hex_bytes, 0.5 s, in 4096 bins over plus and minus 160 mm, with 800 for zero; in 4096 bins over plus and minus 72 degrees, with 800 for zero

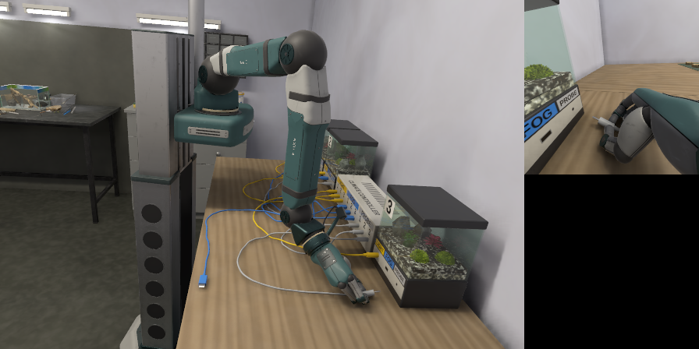R 260 491 595, 71 69 -11, -6 -9 -99, 0, tips 19 36 106, 19 55 109, 7 45 63. Base. Camera 491, 3 35 94, 100 -8 0

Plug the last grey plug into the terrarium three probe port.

93C7FE77D8A17107F9FFF7F87E08207FC81A8208008008007FF8007FF
